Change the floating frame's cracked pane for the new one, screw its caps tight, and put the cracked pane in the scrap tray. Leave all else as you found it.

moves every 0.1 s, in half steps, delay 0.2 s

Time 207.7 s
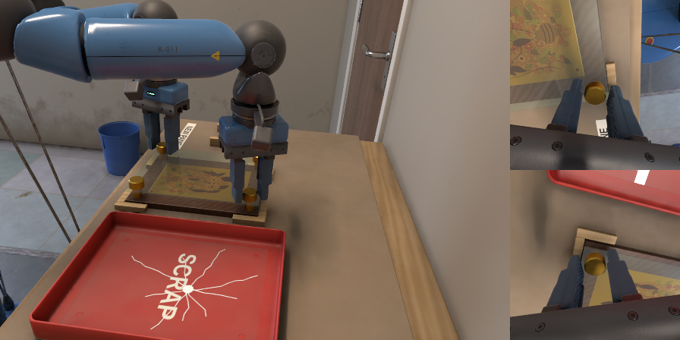C528 R502593389500600500412500452031e424526375 L459592429500600500403500524032e392540471

R498500500500398500484 L500500498500400500483
R500500500500430500500 L500500500500432500500
R500500500500466500500 L500500500500466500500
L498500500500486500500
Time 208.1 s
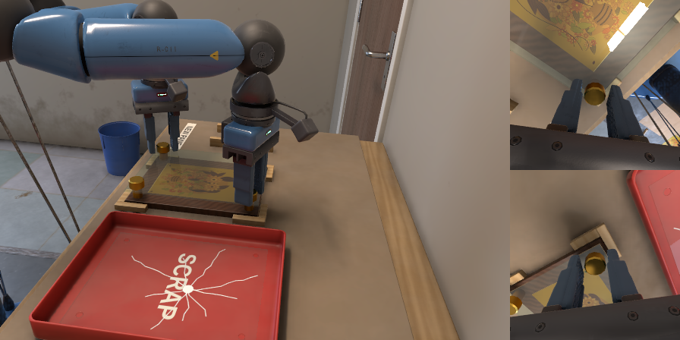C528 R502593389500600500465500406031e423526375 L459593428500600500410500456032e392540471

R500500500500498500500
hold
hold
hold
L500500500500500500490
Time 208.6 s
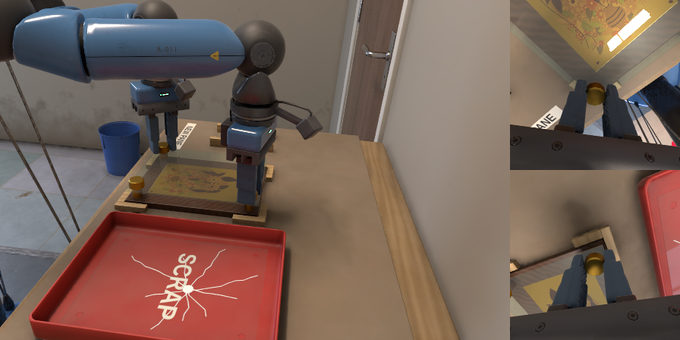C528 R502593389500600500470500405024e423526375 L459593428500600500414500450023e392540471

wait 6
R500498500500526500500 L498502500500528500500
R500498500500556500500 L498502500500558500500
R500498500500578500500 L498502500500578500500
R500500500500592500500 L498502500500592500500
R500498500500598500500 L498502500500598500500
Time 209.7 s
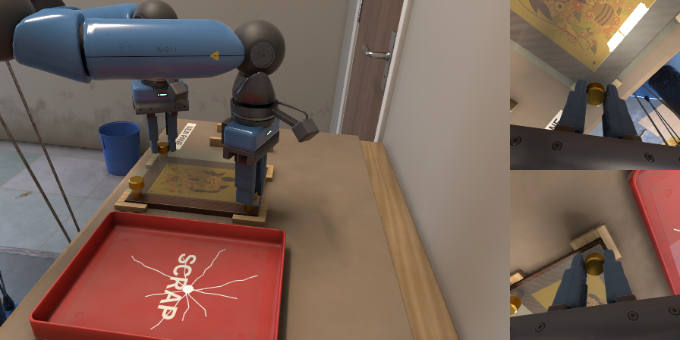C528 R502593389500600500444500417024e423526375 L459593428500600500403500477023e392540471

R500498500500598500500 L498502500500600500500
R500498500500598500500 L498502500500600500500
R500498500500598500500 L498502500500600500500
R500498500500598500500 L498502500500600500500
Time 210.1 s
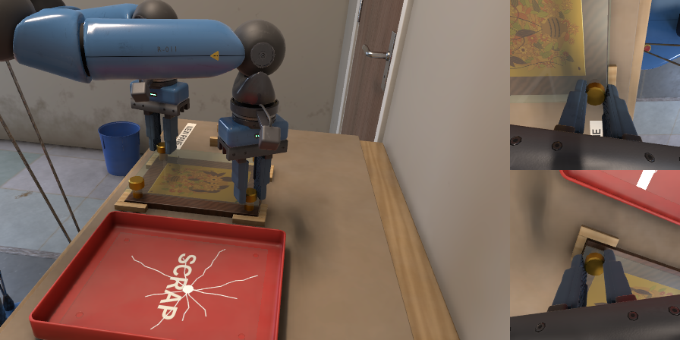C528 R502593389500600500403500477024e423526375 L459593428500600500413500549023e392540471

R500498500500598500500 L498502500500598500500
R500498500500598500500 L498502500500598500500
R500498500500600500500 L498502500500600500500
R500498500500600500500 L498502500500600500500
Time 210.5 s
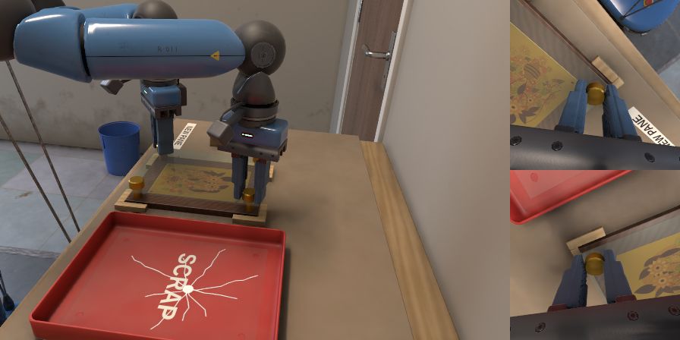C528 R502593389500600500414500550024e424526375 L459593428500600500470500595023e392540471

R500498500500598500500 L498500500500600500500
R500498500500598500500 L498500500500600500500
R500498500500598500500 L498502500500598500500
R500498500500598500500 L498500500500598500500
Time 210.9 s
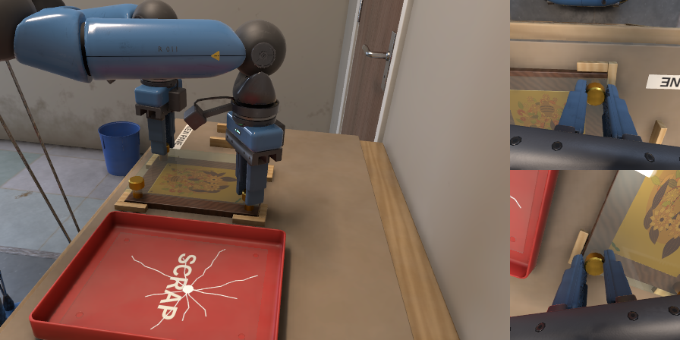C528 R502593389500600500473500596024e424526375 L459593428500600500545500589023e392540471

R500498500500598500500 L498500500500600500500
R500498500500598500500 L498500500500598500500
R500498500500598500500 L498500502500598500500
R500498500500596500500 L498500502500596500500
